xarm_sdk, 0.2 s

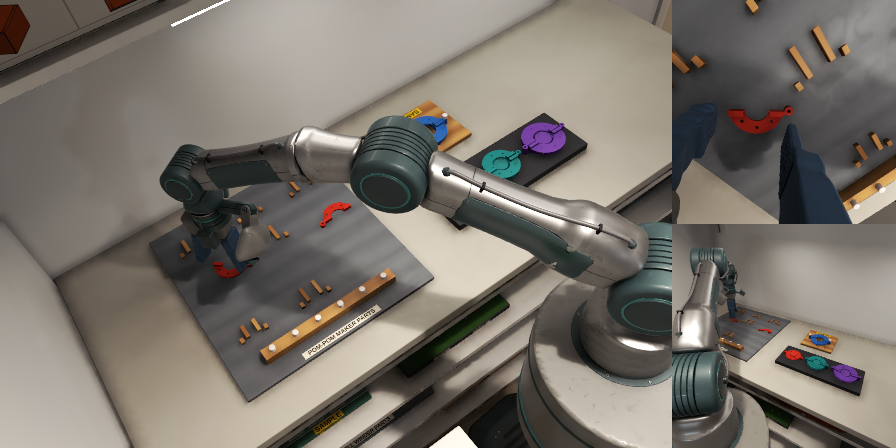R 615 404 51, -12 -6 -99, -84 -53 14, 71. Base. Camera -143 602 1074, 54 -30 -78, -60 -79 -11
arm.set_servo_cartesian([614.8, 404.4, 50.7, 172.2, 0.6, -58.0])
arm.set_gripper_position(670)
base.move(0.0, 0.0, 0.0)

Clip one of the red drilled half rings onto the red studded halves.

arm.set_servo_cartesian([615.2, 403.7, 45.5, 172.1, 0.6, -58.1])
base.move(-0.1, 0.0, 0.0)
